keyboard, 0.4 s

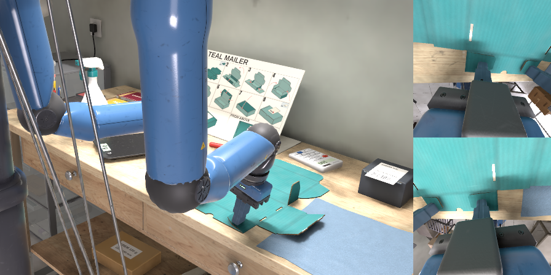R 105 577 943, -13 97 19, 73 22 -64, 0. L -4 576 1040, 20 97 -10, 74 -22 -64, 0. Base. Camera 597, 2 37 93, 100 -5 0

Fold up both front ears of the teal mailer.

R> d26 r37 s23 k5 l7 L> a27 r37 w23 i7 j6
